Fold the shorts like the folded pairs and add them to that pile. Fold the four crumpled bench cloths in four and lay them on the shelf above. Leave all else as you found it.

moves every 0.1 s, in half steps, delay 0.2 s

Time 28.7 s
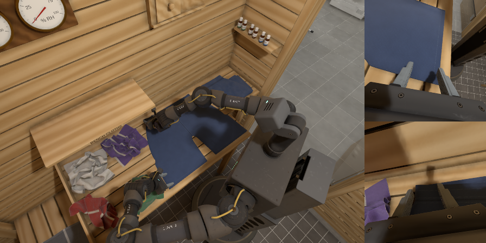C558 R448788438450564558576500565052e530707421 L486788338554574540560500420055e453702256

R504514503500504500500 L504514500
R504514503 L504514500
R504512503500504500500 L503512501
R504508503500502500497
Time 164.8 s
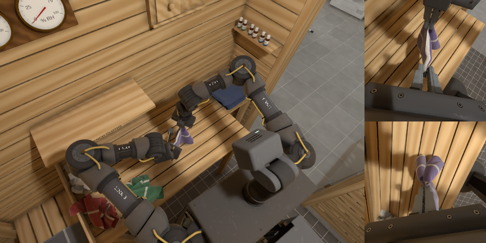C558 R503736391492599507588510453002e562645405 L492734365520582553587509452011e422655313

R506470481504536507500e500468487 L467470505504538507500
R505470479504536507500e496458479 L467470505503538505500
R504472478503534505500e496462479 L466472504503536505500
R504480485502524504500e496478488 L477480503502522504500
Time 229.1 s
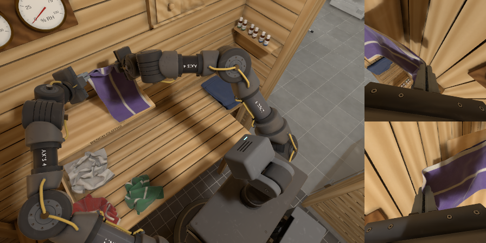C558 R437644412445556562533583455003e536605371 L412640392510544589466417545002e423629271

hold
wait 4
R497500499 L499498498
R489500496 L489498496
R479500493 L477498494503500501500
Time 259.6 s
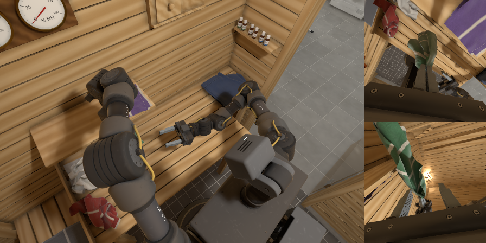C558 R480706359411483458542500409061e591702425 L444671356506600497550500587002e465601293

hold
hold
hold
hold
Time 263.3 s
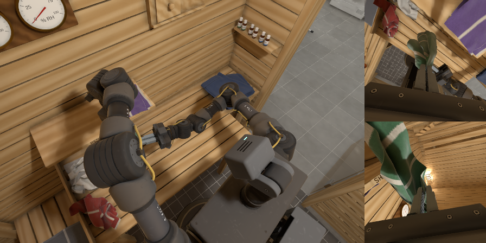C558 R455700352411482459542500409002e564701420 L444671356506600497550500587002e466601293

hold
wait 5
R512490505507498487500 L494502492498488496500
R525478510516496474500 L487504484497476490500
R532470515521494467500 L486506480497468486500
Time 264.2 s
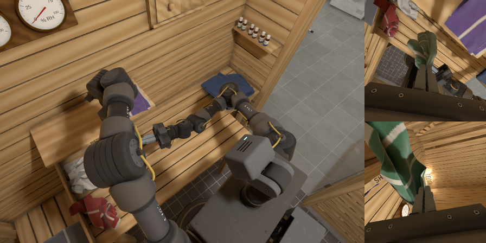C558 R455700352411483459542500409002e564701420 L444671356506600496550500587002e466601293

R531470513521494467500e530366528 L487506479497468486500
R530470514521494467500e524362517 L487506479497466486500e477506494
R529470512521494467500 L490508480496466487500e464510482
R526468512521494465500 L494508483497468486500
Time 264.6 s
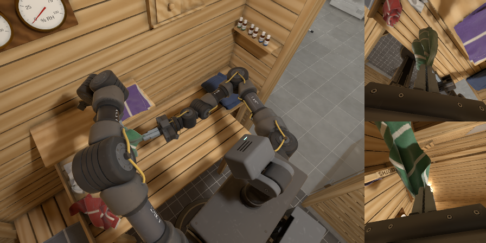C558 R461694355411507455545502411002e570681426 L442673353516599497530498595002e460603291

R521466510521494465500 L496506487497468486500
R514468506521494467500 L498508487496468484500
R511466504520494468500 L502508490497468486500
R507458501520496468500 L507510492499470485500
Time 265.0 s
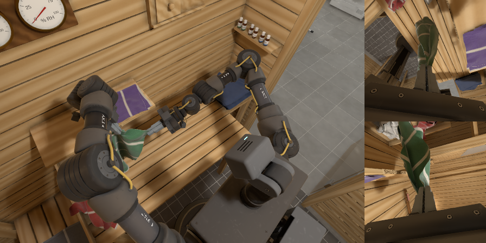C558 R466688357418534454550503413002e573655426 L440674350526597499508499600002e452605287

R504450498520496468500 L511510495502470486500
R503444496519496470500 L513508494504472485500
R500444496517496471500e484408445 L512506492506474486500
R500444496516496474500e482416442 L513506494506476486500
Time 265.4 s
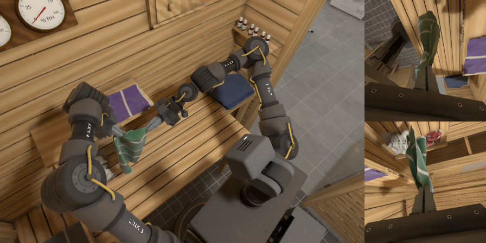C558 R467680357429556458553503415002e571635419 L442676349535593505487499599002e443610282

R500444496516496474500e479422441 L513508494504476487500
R500444496518496473500e474426435 L515510495504476485500
R499446498519494470500e468428427 L515510495504474485500
R501452497520494468500e464432420 L513512494505472484500
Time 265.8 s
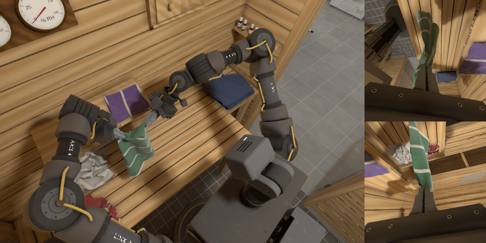C558 R467668357442573463556502417002e568618408 L444678347542589515470498595002e432616273

R500460496518494469500e462440416 L511514495507470483510
R503476496516496474500 L506514495507472483508
R502488499512498480500 L504512496508478485520
R504494503 L499510498507484487500
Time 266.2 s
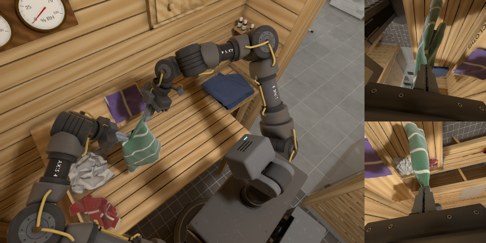C558 R467660356460587471559500420002e561605393 L447680346548584527452499588002e422626263

L496508497506490490520
R503500505500500500500 L489512492507492487500
L483520484511494486511
L470532472513492482500
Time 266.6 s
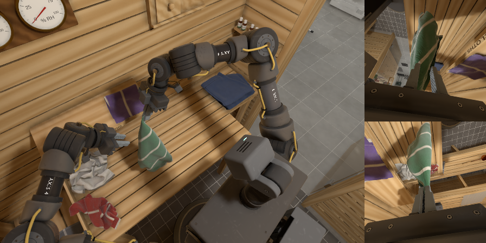C558 R468658356466591475560500420002e558601386 L446682345551578536444500583031e416634256

L461540463515492481503
L461546462516492479500
L464548464518492478504e486568427
R503500501 L469550469518492478500
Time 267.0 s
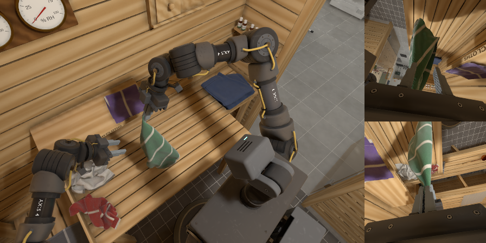C558 R467659356466591475560500420002e557601386 L440689340558568545439499579038e411646245

L471552470519492479504
L478558473520492477500
L483562475520492477504
L487564479521492476500
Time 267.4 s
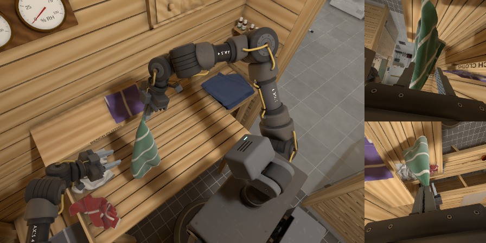C558 R468659357466591475560500420002e557601386 L434699334564552556435499576046e408659231

L491566482522492478503
L494566483522494478500
L496566484521494480503
L496568487521494480500
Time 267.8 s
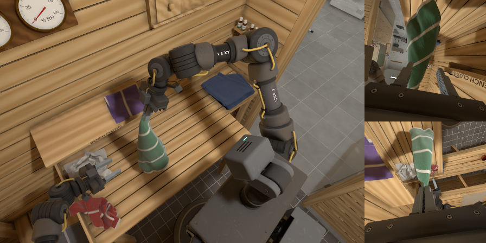C558 R467659356466591475560500420002e557601386 L431712330568533565431500572053e409675222

L498570487521494479503
L499570489519494479500
L503564492518494482500
L503542496513496489500
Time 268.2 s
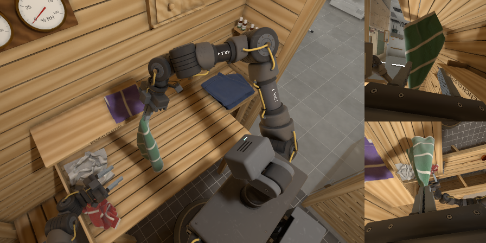C558 R468659356466591475560500420002e557601386 L431726327569513571428500570059e411688218

L504518498
hold
hold
hold
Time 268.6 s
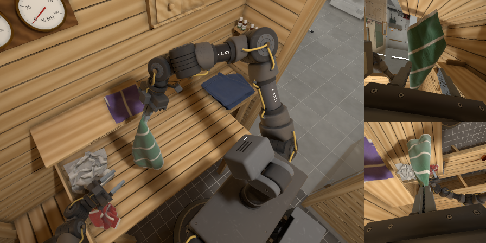C558 R467659356466591475560500420002e557601386 L431733326568504573427500568059e413698218

hold
hold
L501498502
hold
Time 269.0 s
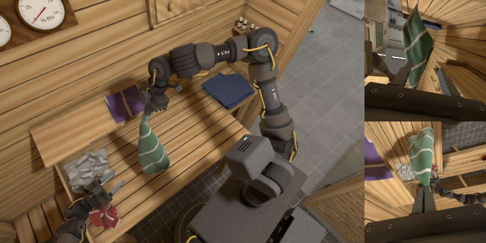C558 R467659356466591475560500420002e557601386 L431733326568504573427500568059e413698218

hold
hold
hold
hold
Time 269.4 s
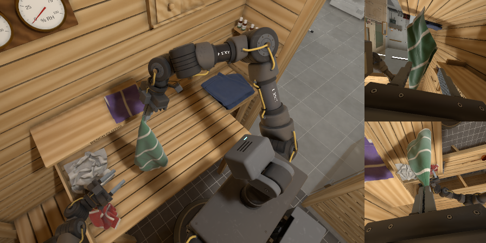C558 R468659356466591475560500420002e557601386 L431732326568504573427500568059e413698218

hold
hold
hold
hold
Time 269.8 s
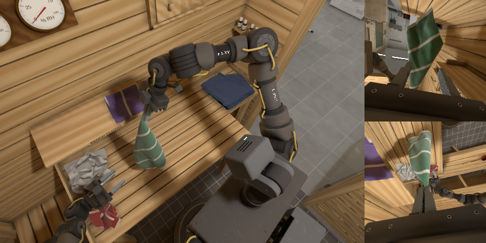C558 R467659356466591475560500420002e557601386 L431732326568504573427500568059e413698218

hold
hold
hold
hold
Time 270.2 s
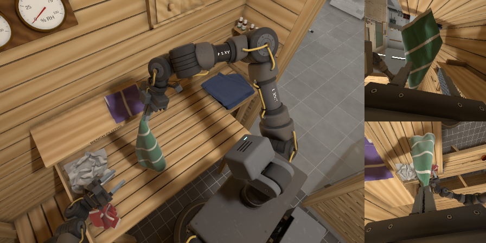C558 R467659356466591475560500420002e557601386 L431732326568504573427500568059e413698218

hold
hold
hold
hold
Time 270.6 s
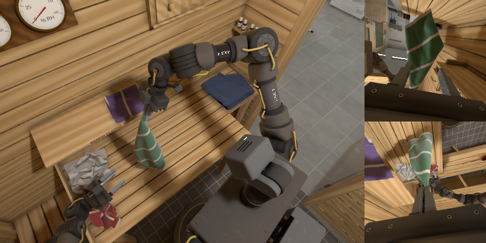C558 R468659356466591475560500420002e557601386 L431732326568504573427500568059e413698218

hold
hold
hold
hold
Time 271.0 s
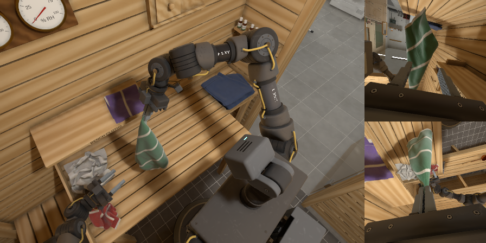C558 R468659356466591475560500420002e557601386 L431732326568504573427500568059e413698218

hold
hold
hold
R496498497505484497500
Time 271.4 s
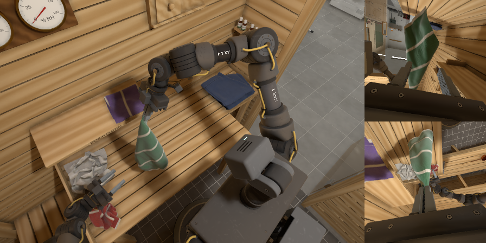C558 R467659356466591475560500420002e557601386 L431732326568504573427500568059e413698218

R494498496509468496500
R492500493511460495500
R492500493513460494500
R494500492513460496500
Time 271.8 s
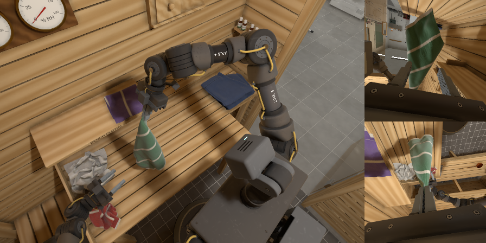C558 R467658356471592474570501429002e555600383 L431732326568504573427500568059e413698218

R495500494513460496500
R497500495511460495500
R496500497511460495500
R496500497511460495500
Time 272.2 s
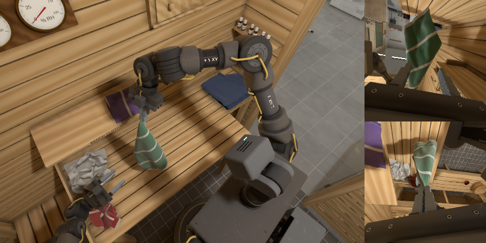C558 R465659355482595475587504451002e549598374 L431732326568504573427500568059e413698218

R496500497513460494500
R498500496513462496500
R499500498513462496500
R502498499511460495500
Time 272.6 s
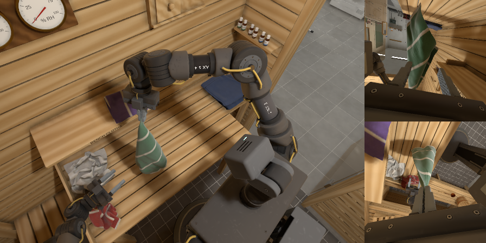C558 R465659354492597479597503477002e544597364 L431732326568504573427500568059e413698218

R501500502511460495500
R501500502511460499500
R501500502511460504500
R503500501509458504500
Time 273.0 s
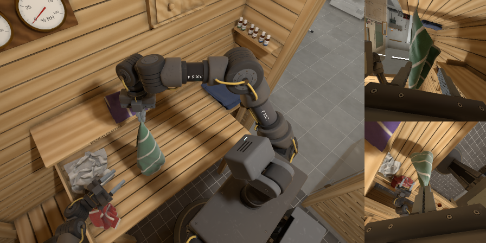C558 R465659354500599486600500504002e539596355 L431732326568504573427500568059e413698218

R503500501509458504500
R500498500509460504500
R500500500508460507500
R500500500507460505500
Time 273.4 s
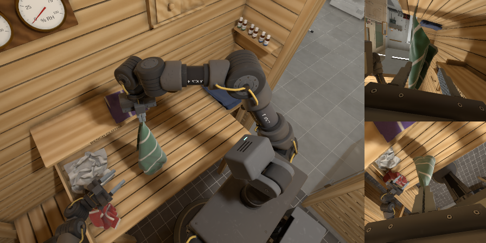C558 R465659354500600493595502532002e540595350 L431732326568504573427500568059e413698218

R502500499509460504500
R502500499509460504500
R502498499510458506500e505494493
R500498500510460506500
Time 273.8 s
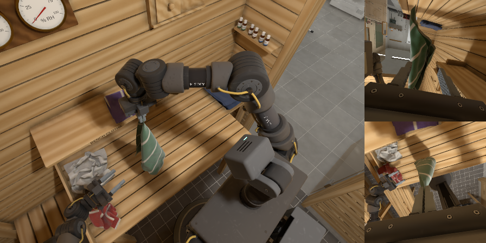C558 R465659354498600498582502557002e541594346 L431732326568504573427500568059e413698218

R500500500509460504500
R501500502507460505500e507496501
R500500500505460506500
R500498500504460509500e512496523
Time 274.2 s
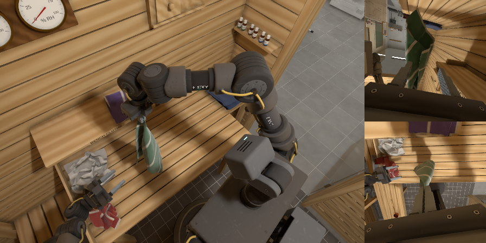C558 R464659354494600503563501577002e542592344 L431732326568504573427500568059e413697218

R500498500504460512500e514496533
R500500500502458513500
R501500502502460513500e519498542
R500498500502460513500
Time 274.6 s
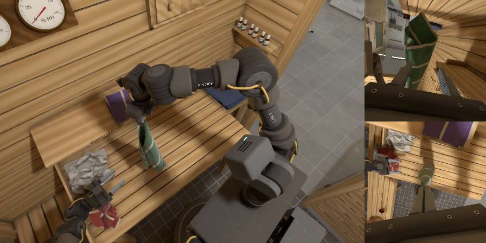C558 R464658354487599503540502592002e545592348 L431732326568504573427500568059e413698218

R500498500502460513500
R500500500502460513500
R502500499502460513500
R503500501502460513500
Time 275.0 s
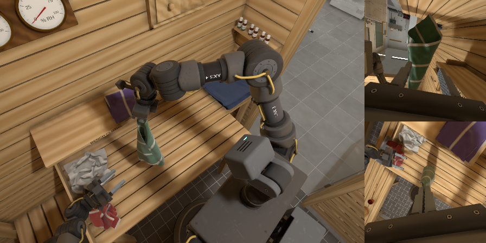C558 R464658354478598500513503599002e549591356 L431732326568504573427500568059e413698218

R503500501502460513500e518504545
R503500501500460513500
R503500501501462511500
R501498502501476506500
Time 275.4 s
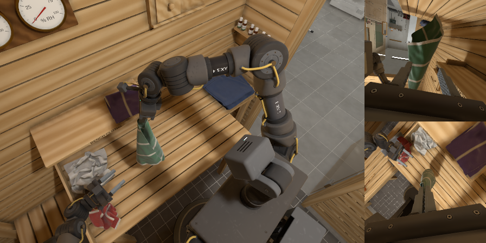C558 R464659354470595494485501599002e554590362 L431732326568504573427500568059e413698218

hold
R501500497500498500500
hold
R501500502
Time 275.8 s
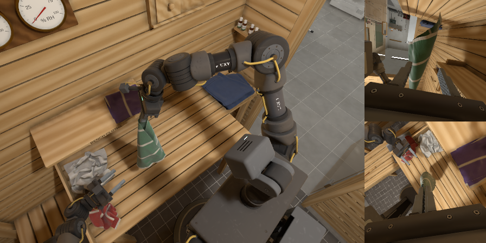C558 R465658354467594490471500596002e556591367 L431732326568504573427500568059e413698218

hold
hold
hold
hold
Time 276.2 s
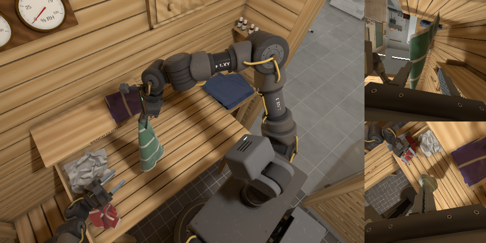C558 R465659354468594490471500596002e556591367 L431732326568504573427500568059e413698218

hold
hold
hold
hold
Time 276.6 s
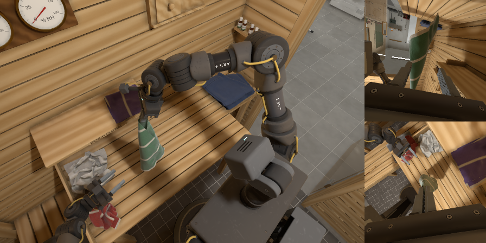C558 R465659354468594490471500596002e556591367 L431732326568504573427500568059e413698218

hold
hold
hold
hold
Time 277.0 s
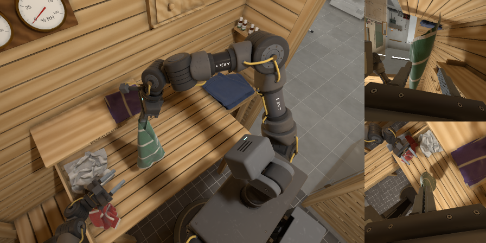C558 R465659354468594490471500596002e556591367 L431732326568504573427500568059e413698218

hold
hold
hold
hold
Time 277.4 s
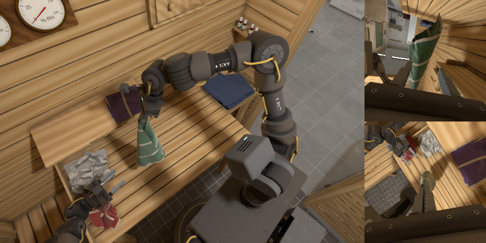C558 R465659354468594490471500596002e556591367 L431732326568504573427500568059e413698218

hold
hold
R505502506501516502500 L505504502502498499500
R510504511501532502500 L508506503501494497500
R514504515500540500500 L511508504501492497500
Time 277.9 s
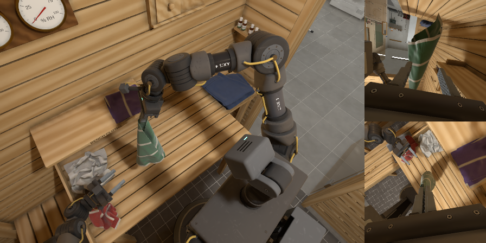C558 R465659354468594490471500596002e556591367 L431732326568504573427500568059e413698218

R516504514500540500500 L511508504502492499500
R513504513500542500500 L511510504504494498500
R513504513500542500500 L511510504504494498500
R512504514500542500500 L512508505502492499500
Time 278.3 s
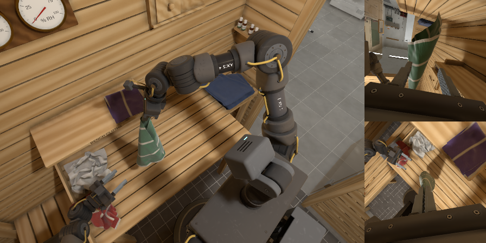C558 R467659357466594498494500600002e558590367 L433734327565502576424500565059e414700217

R513504513500542500500 L512508505502492499500e503504496
R513504513500542500500 L511508504501492497500
R513504513500542500500 L511508504501494497500
R512504514500542500500 L513510504502494499500
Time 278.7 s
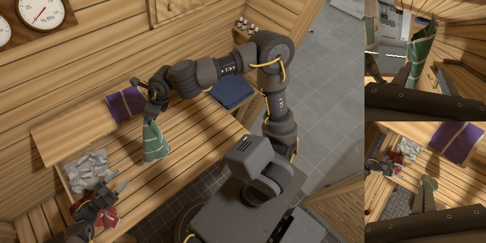C558 R469660359467594508523500597002e558589365 L435736328561500579421500561059e415701216

R512504514502542499500e493496477 L514508506504492498500
R513506513499542498500e493498477 L517510507504492498500
R514506515499542498500 L519510506504492498500
R514504515499542498500 L521512507504492498500
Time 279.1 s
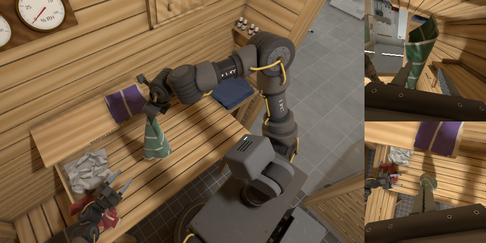C558 R472661362470594517550500587002e557589362 L437737329557498582418500557059e416703215

R514504515499542498500 L520512508504490498500
R514504515499540498500 L521512510502490499500
R512506514499540498500 L521510510502490499500
R512506514500542500500 L522510509504492498500
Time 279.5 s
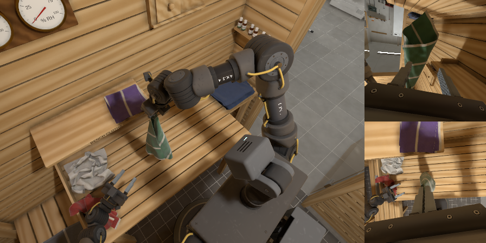C558 R474662365477594524573500569002e555589359 L441740330552496585415500552059e418707214

R512504514498542501500 L522510509504492498500
R513504513497542499500 L522510509503492496500
R513504513499542498500 L523508511504490498500
R513504513499542498500 L523512511504490498500
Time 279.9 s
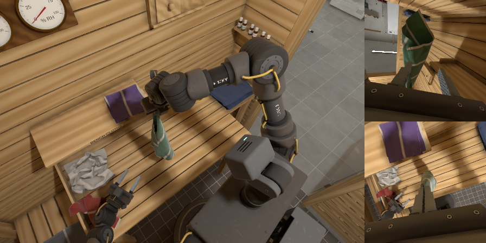C558 R477663368485595528589501546002e552590357 L445742332547493588412500547059e419711214

R512504514497542499500 L523512511502490499497
R513506513497542499500 L526512512502492499500
R514506515498542501500 L527512513502492499496
R515506517498542501500e487504497 L530512514504492498500
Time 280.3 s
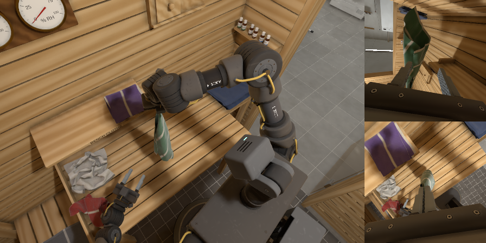C558 R479664370494595530598500518002e548591356 L450744334541491591409500541059e421715215

R515504517498540501500e488506499 L530510514504490498500
R513504513497540499500e487508500 L530512514502490499500
R513504513497542499500e485510501 L529512512502490499496
R512506514497542499500e490506494 L527510513503492501500
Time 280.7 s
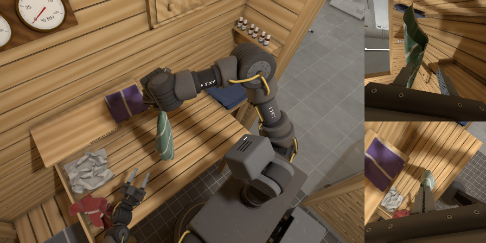C558 R482665374502596529599501490002e545593356 L455746337536489593407500536055e424720217

R512506514498542501500e492506493 L528510515502492499500
R512504514498542501500e490508498 L529510517502492499500
R511502513496538502500e491506500 L527508513504490498500
R508502507498526501500 L518506509
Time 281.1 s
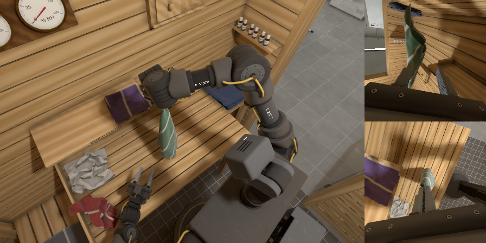C558 R484667376510596525592500462002e543594355 L461749339530488595405500530051e427726219

hold
R500500500500502500500
hold
R500500500
